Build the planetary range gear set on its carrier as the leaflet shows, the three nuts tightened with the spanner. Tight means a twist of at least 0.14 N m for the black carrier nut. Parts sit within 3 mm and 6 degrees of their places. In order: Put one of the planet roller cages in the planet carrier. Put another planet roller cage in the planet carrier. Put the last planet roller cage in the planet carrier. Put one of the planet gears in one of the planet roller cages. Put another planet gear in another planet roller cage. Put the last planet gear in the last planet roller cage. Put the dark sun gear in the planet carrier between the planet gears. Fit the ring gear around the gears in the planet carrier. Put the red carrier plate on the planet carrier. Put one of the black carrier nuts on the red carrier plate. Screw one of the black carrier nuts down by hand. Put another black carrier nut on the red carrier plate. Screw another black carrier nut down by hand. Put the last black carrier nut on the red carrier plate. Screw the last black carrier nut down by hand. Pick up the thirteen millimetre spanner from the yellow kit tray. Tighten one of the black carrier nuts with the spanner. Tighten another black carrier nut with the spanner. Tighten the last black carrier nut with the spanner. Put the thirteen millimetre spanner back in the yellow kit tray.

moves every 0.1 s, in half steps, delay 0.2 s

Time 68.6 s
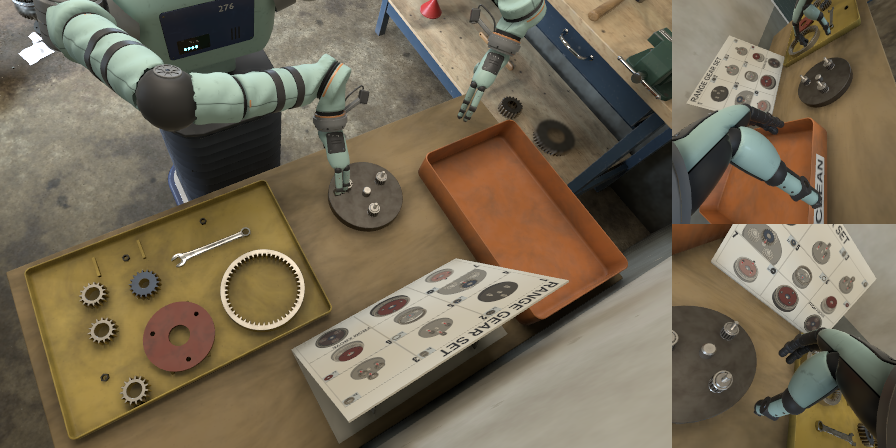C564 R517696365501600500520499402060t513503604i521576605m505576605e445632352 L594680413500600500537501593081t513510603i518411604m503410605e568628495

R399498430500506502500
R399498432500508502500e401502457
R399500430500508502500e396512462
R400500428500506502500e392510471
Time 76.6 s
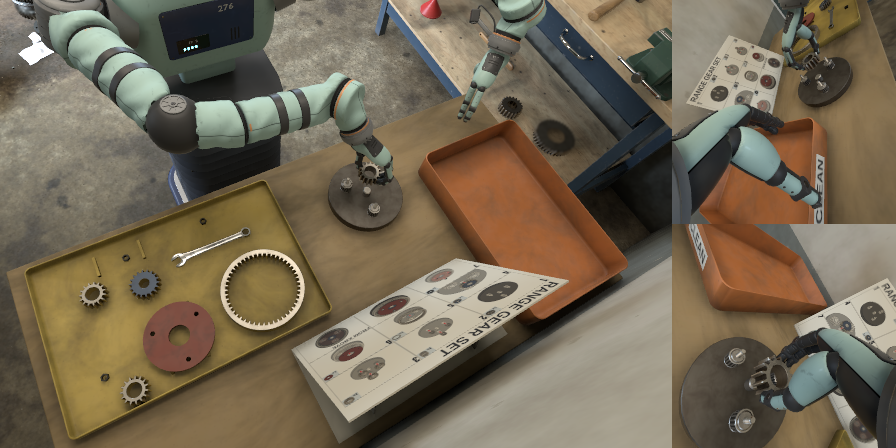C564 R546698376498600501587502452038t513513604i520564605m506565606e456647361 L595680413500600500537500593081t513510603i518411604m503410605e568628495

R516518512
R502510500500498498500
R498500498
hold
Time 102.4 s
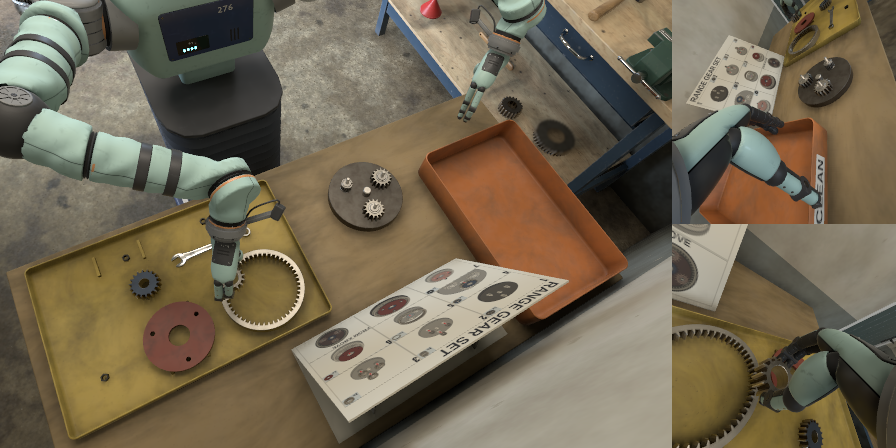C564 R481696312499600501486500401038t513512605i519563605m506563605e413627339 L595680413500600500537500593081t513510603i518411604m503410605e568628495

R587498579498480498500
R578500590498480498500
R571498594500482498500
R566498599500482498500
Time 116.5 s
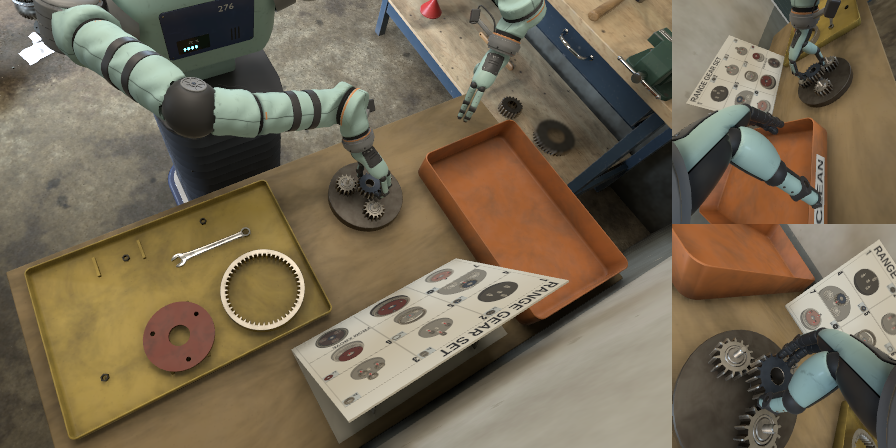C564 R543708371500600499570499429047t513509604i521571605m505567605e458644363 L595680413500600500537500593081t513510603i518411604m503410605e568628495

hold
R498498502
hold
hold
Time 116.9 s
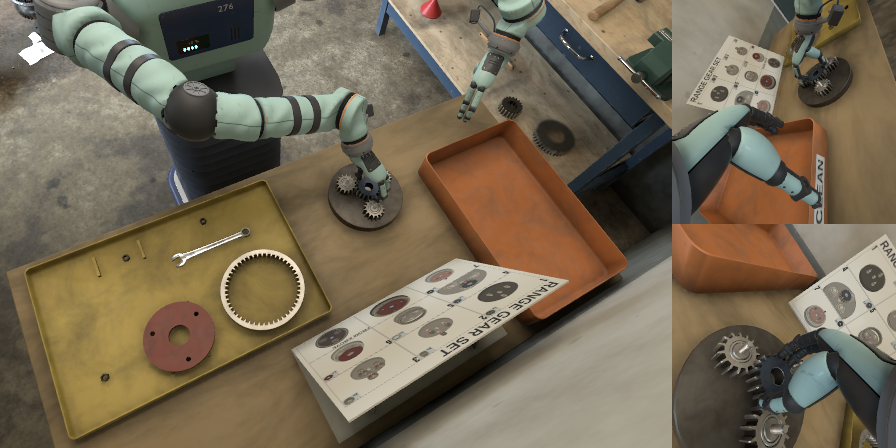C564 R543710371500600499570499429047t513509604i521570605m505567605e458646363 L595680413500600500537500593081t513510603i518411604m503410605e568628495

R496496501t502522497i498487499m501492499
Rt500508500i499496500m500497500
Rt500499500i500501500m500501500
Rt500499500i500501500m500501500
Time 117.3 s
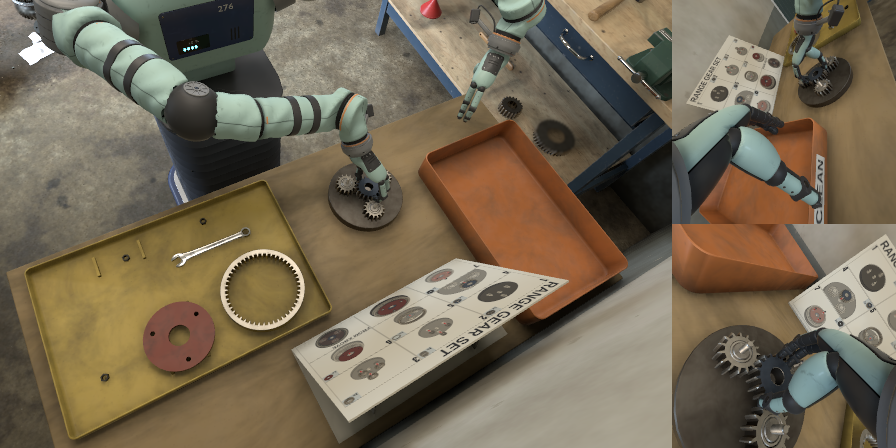C564 R543710371500600499570499429047t513509604i521571605m505567605e458646363 L595680413500600500537500593081t513510603i518411604m503410605e568628495

Rt500499500i500502500m500502500
Rt500499500i500502500m500503500
Rt500495500i500505500m500506500
Rt500492500i500508500m500509500
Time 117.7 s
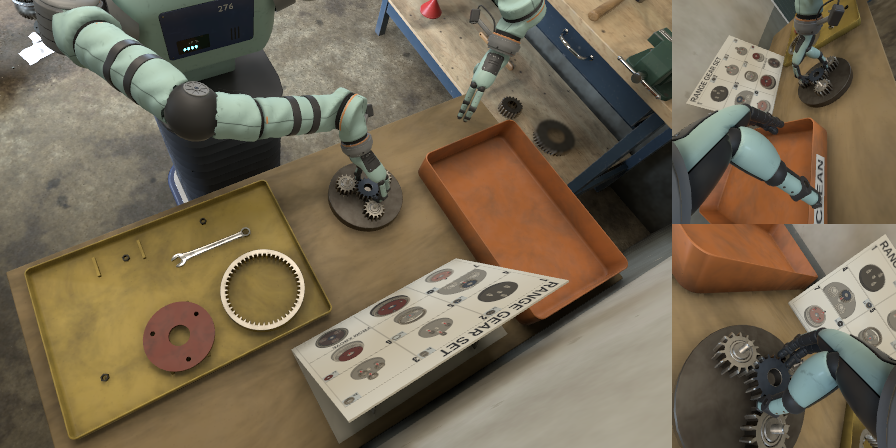C564 R543710371500600499570499429052t513506605i521573605m505569605e458646363 L594680413500600500537500593081t513510603i518411604m503410605e568628495

Rt500494500i499505500
Ri499501500
hold
R498496502t500501500
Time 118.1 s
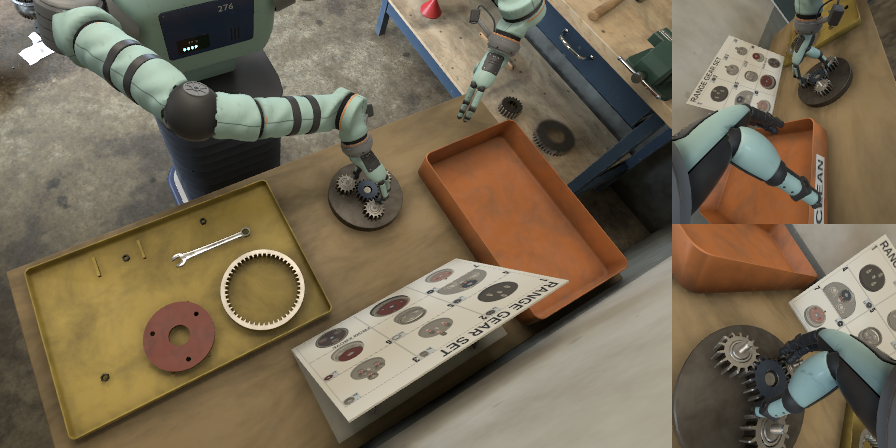C564 R543710371500600499570499429066t512499605i520579605m505578605e458646363 L594680413500600500537500593081t513510603i518411604m503410605e568628495

R498494502t500501500
R498482502
R496470501
R496458501
R496452501m501501500
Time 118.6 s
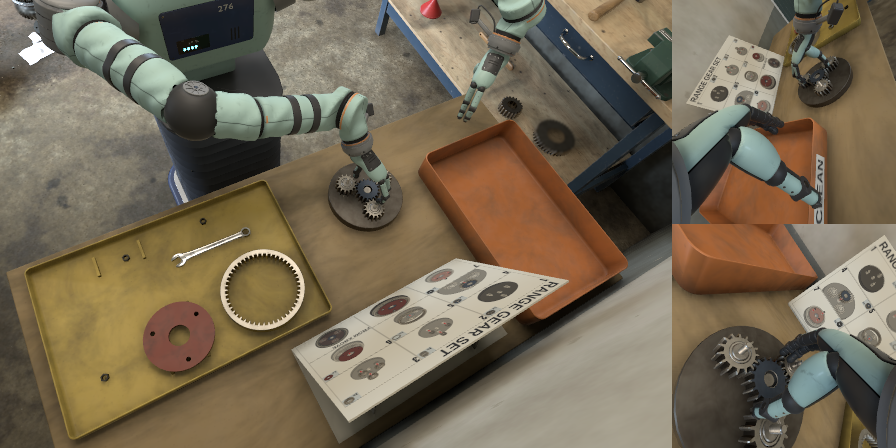C564 R543708371500600499570499429066t512500605i520579605m505578605e458644363 L595680413500600500537500593081t513510603i518411604m503410605e568628495

R498458502
R498472502502500500500
R496484499
R496492499
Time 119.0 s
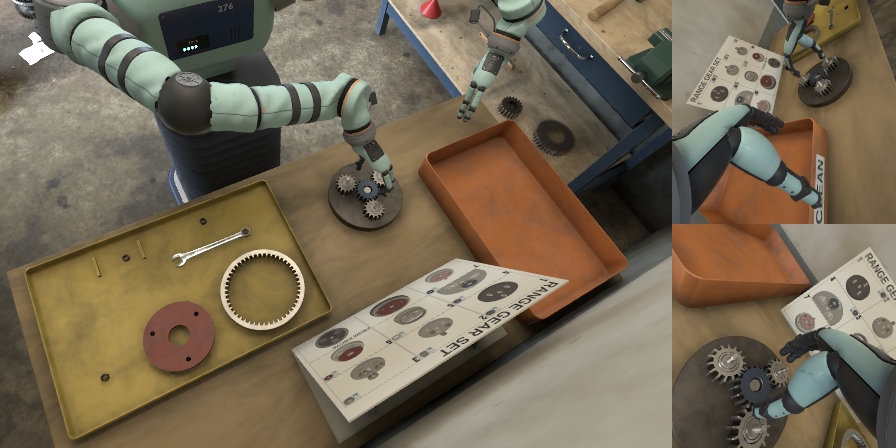C564 R543700371500600499570499429066t512500605i520579605m506579605e457639363 L594680413500600500537500593081t513510603i518411604m503410605e568628495

hold
hold
B500504500
B501516500
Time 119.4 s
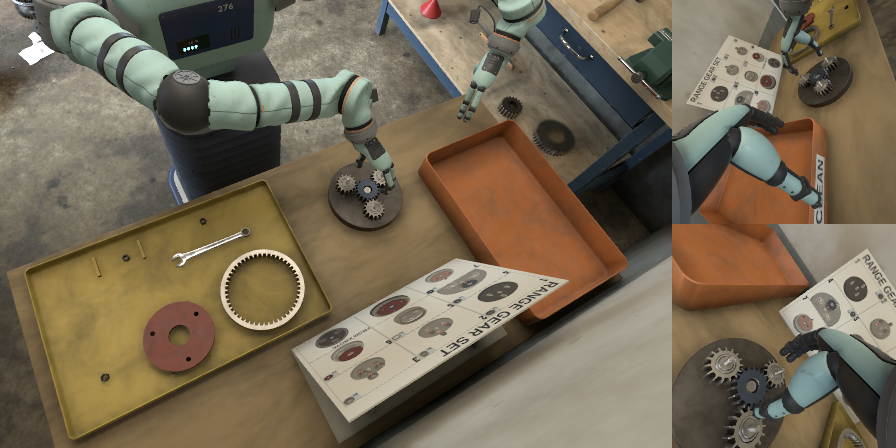C564 R543699371500600500570500429066t512500605i520579605m506579605e457639362 L594680413500600500537500593081t513510603i518411604m503410605e568628495

B503530500
B503539499
B503538499
B502529500
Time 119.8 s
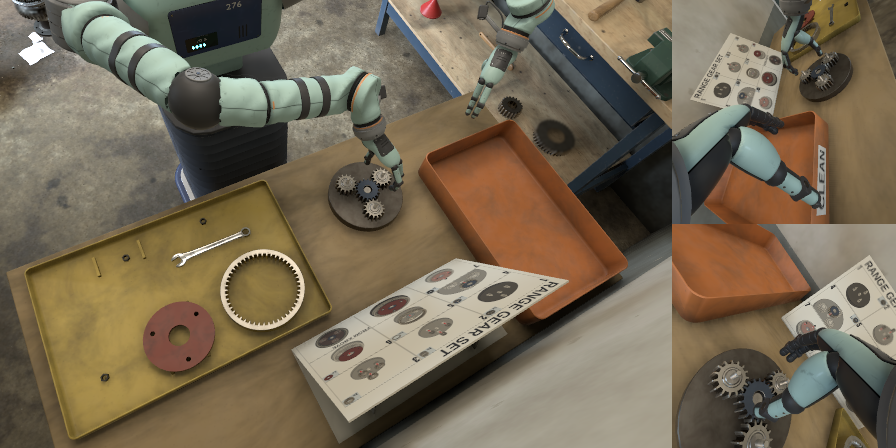C564 R552699375500600500570500429066t512500605i520579605m506579605e467639367 L604679417500600500537500593081t513510603i518411604m503410605e578628499

hold
hold
R477490493501500496500
hold
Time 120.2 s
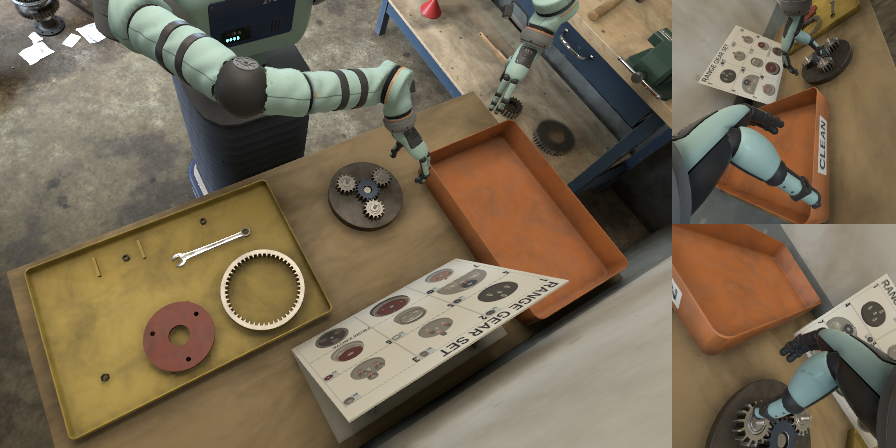C564 R561699379499600499570500429066t512500605i520579605m506579605e473639369 L612680421499600499537501593081t513510603i518411604m503410605e585628503

hold
R512502509
hold
hold
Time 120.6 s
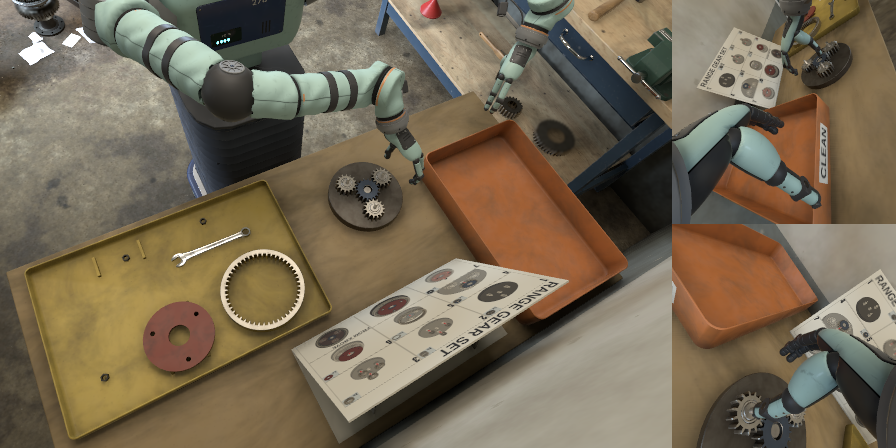C564 R560699379500600500570500429066t512500605i520579605m506579605e474639370 L612680420500600500537501593081t513510603i518411604m503410605e585628502

hold
hold
hold
hold
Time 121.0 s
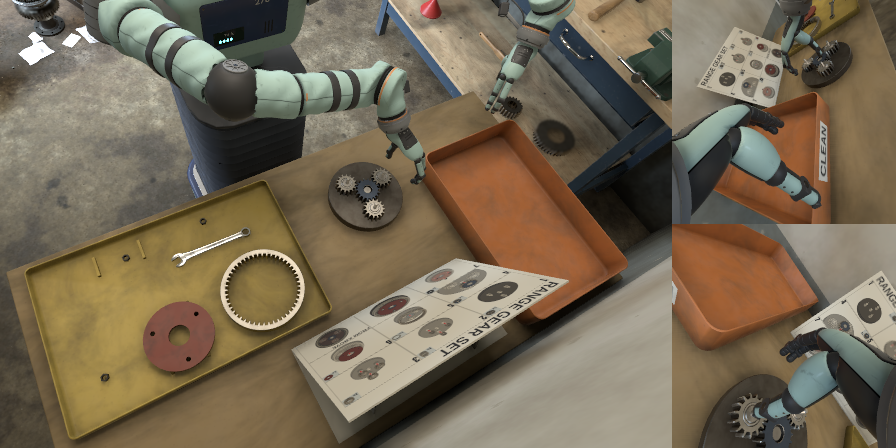C564 R559699378500600500570499429066t512500605i520579605m506579605e473639370 L611680420500600500537500593081t513510603i518411604m503410605e585628503

Li501500500m501500500
Li502500500
Lm502500500
hold
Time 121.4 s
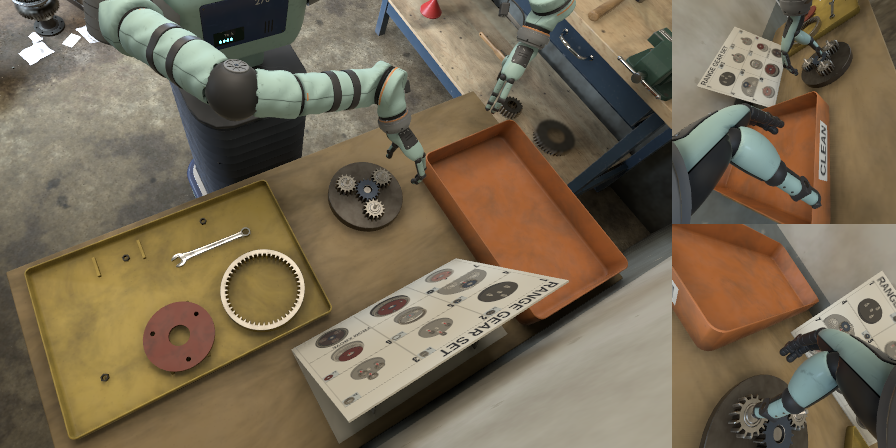C564 R560699379500600500570500429066t512500605i520579605m506579605e474639370 L612680420500600500537500593081t513510603i519411604m504410605e585628503

hold
hold
hold
R490486491500496500500t500503500i500498500m500497500 L483502486500502500500t500498501i500505501m500503500
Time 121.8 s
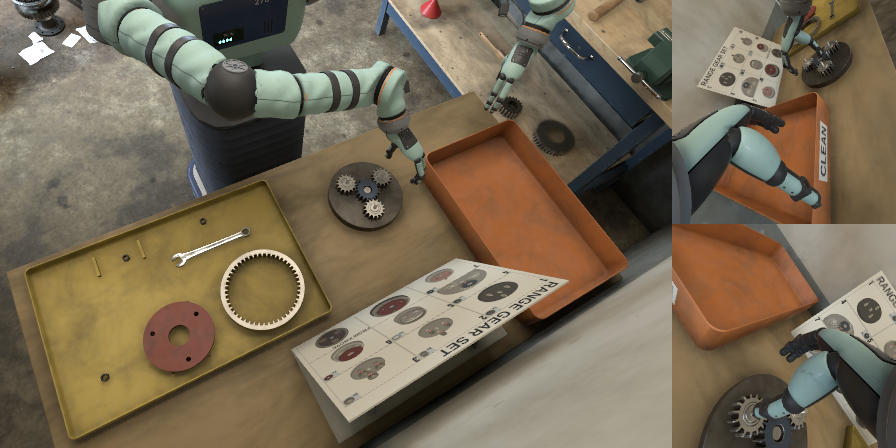C564 R560699379500600500570500429066t512500605i520579605m506579605e474639370 L612680420500600500537500593081t513510603i520411604m506410605e585628503

R478478481500490500500t500508500i500492500m500491500 L464506467500504500500t500492501i500511501m500508500
R461482463500482500500t500512500i500488500m500488500 L445510444500508500500t500488501i500514501m500512500
R449490445500474500500t500511500i500489500m500488500 L428516426500510500500t500489501i500512500m500512500
R440496431502470500500t500511500i500489500m500489500 L420520418500510498500t500491500i500511500m500512500
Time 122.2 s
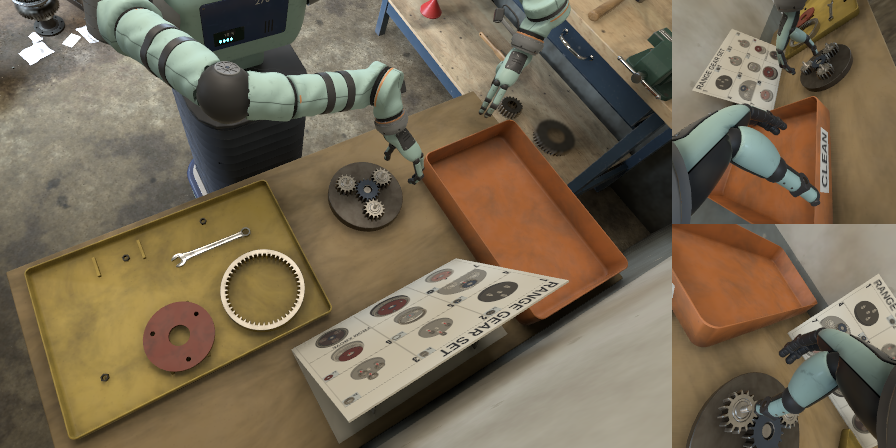C564 R556696374500600499575499434052t513507605i520571605m506571605e468638364 L605682413499600500540500591072t513505604i520422606m506418605e587631499

R433496425502466500500t500509500i500495500m500495500 L417520416498510500500t500495499i500511500m500512500
R430498427500464500500t500502500i500495500m500496500 L417520416498512500500t500497498i500511500m500512500
R430498427500464500500t500503500 L416520417500512500500t500492499i500505500m500511500
R428498426500466502500t500505499i500496499m500496499 L416522417500512500500t500489500i500505500m500505500e513536409
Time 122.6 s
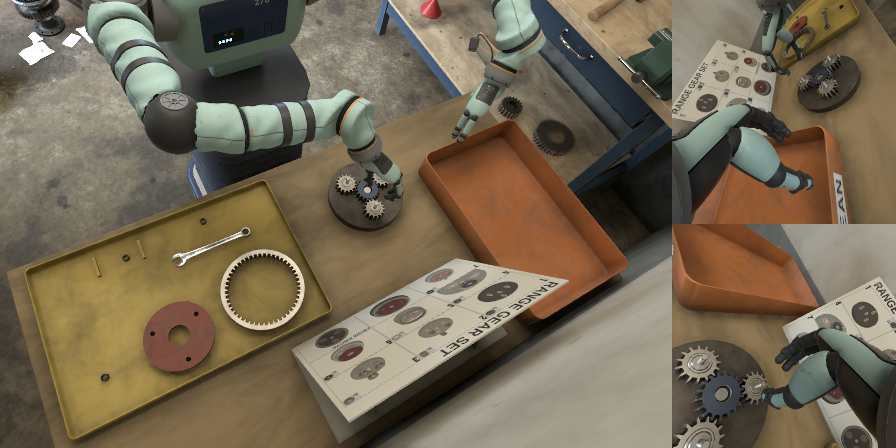C564 R542696358501600500590499455032t513517605i520562605m506562605e449641350 L588687394500600500548500588048t513495605i520436606m505433605e593640486

R428498426502466502500t500502500i500499500m500499500 L416520417498512500500t500488500m500504500
R428498428502464500500 L414516419498510500500t500491500i500507499m500505499
R426498430500462500500 L411514420498510500500t499500500i500501500m500501500
R423498431500462500500 L409514422498512500500t500499500m500501500
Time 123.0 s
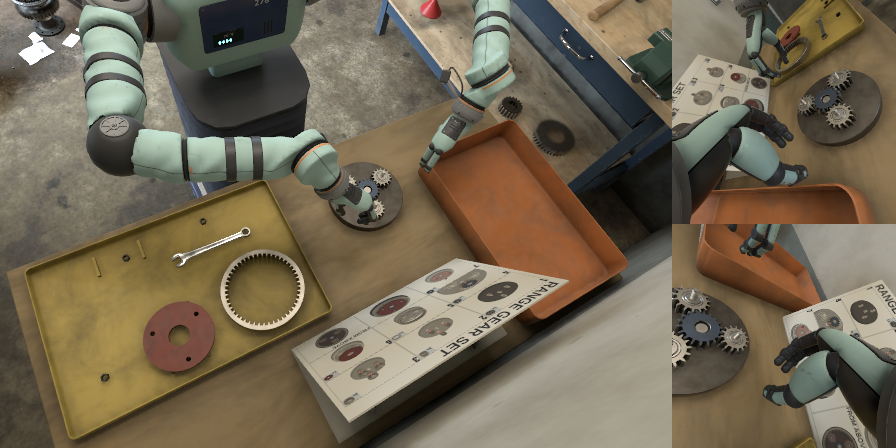C564 R527696342500600500598500481027t513519604i520559605m506559605e430646343 L569692375500600501555499583029t513482605i520442605m505441605e594647466

R421500433500462500500 L409512424498512500500t500499500m500499500
R420500437500462502500 L408510426498512500500m500499500
R420500439500462502500 L406506427498512500500
R419502441500462500500 L403504431500512500500
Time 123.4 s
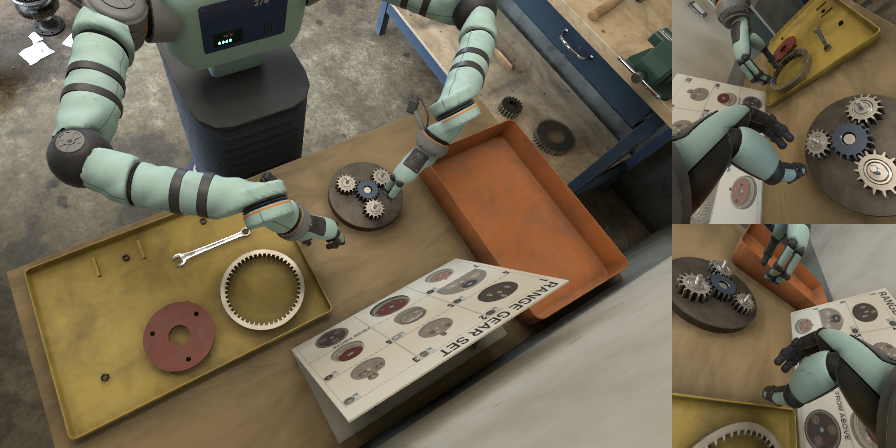C564 R510696326500600500600500510028t512519605i520560605m506559605e416652342 L549696358500600500563500578028t513482605i520441606m505441605e589653444

R417502442500462500500 L402502433498512500500e441506409
R418500445500462502500 L402502433498512500500e432504413
R420500447500464502500 L402500433498512500500e423506415
R425502450500466502500 L404500435498512502500
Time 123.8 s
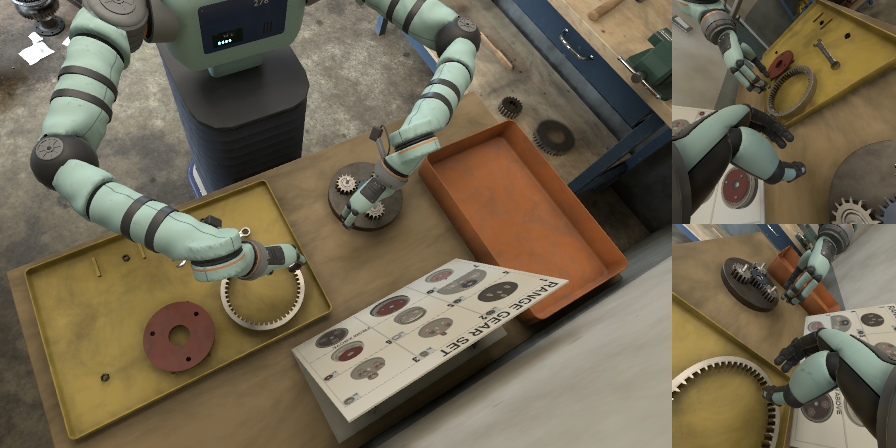C564 R492697313501600500593499538028t513519605i520560605m506559605e410656342 L528697342500600501570499571028t513481605i520441606m505440605e576654423

R430504455498468502500 L409502438498510502500
R443502462498472502500 L424502446498508500500
R457506474499478504500e541510501 L439506460498508500500
R474512486499488504500e536516502 L464514478
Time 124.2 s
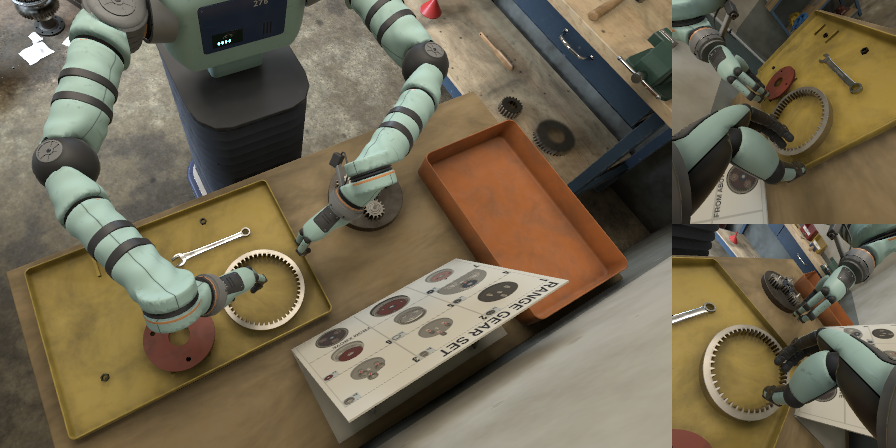C564 R476698302502600500581498559028t512519605i520560605m506559605e412657342 L508698328500600501576499565028t513481605i520441606m505440605e557655408

R490518498499494504500e526516502 L487520493
R499512504 L500512500
hold
hold
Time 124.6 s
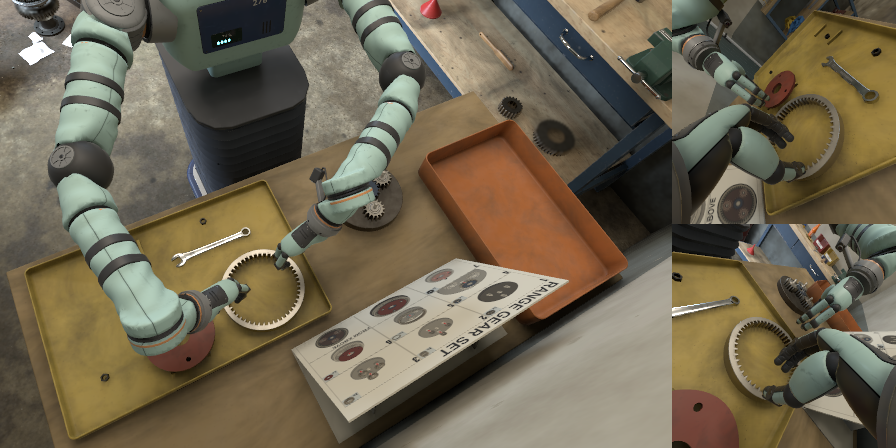C564 R473702299501600501577499564028t512519605i520560605m506559605e416660343 L503701324500600501577500564028t513481605i520441606m505440605e550658405

L501498504
hold
hold
R503496505 L503496505
R505496507 L505496505
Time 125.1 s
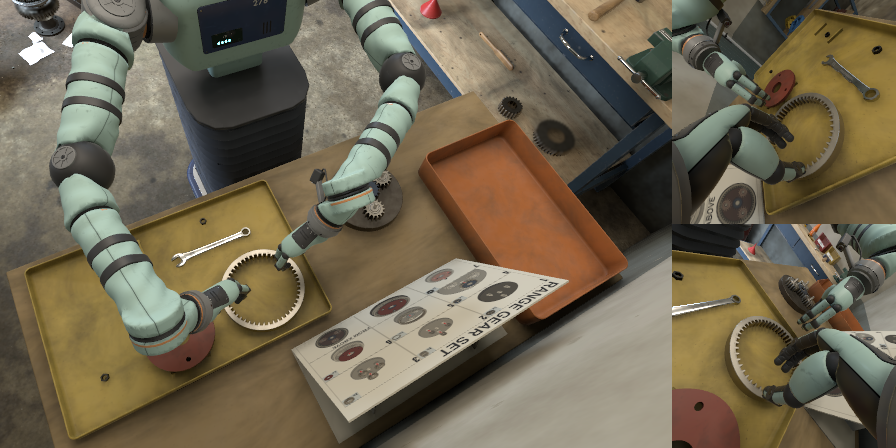C564 R473702299500600500577500564028t512519605i520560605m506559605e416660343 L503702324500600500577500564028t513481605i520441606m505440605e550658405

L505498505
hold
R501496504 L501496504
hold
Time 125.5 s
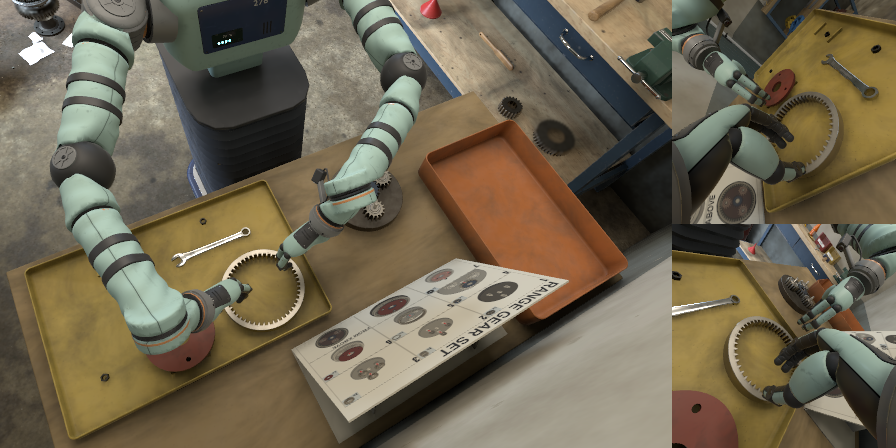C564 R473702300500600500577500564028t512519605i520560605m506559605e416660343 L503702324500600500577500564028t513481605i520441606m505440605e551658405

L501498504
R501514506 L501514504
R499534506 L501534506498502500500
R497550503 L501550506
R499558504 L499558504
R501548504 L502550502
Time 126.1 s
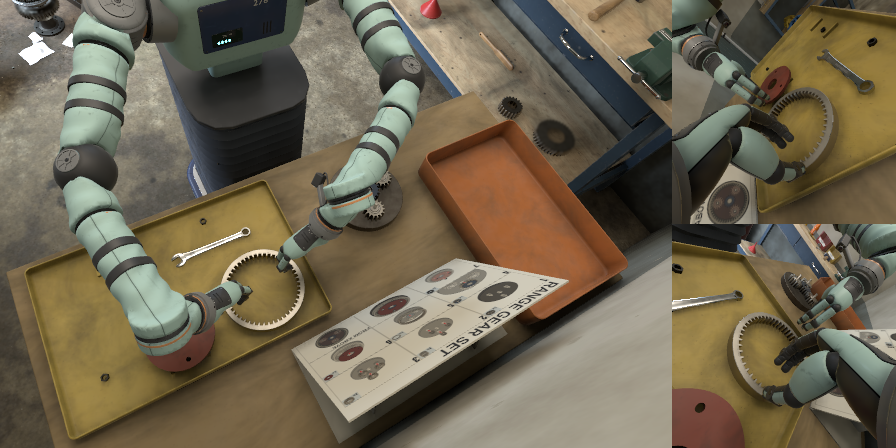C564 R473709300500600500577499564028t513519605i520560605m506559605e417663343 L503709325500600500578500563028t513481605i520441606m505440605e551662405

R501532504 L501532504
R499516506 L499514504
L501502504
hold
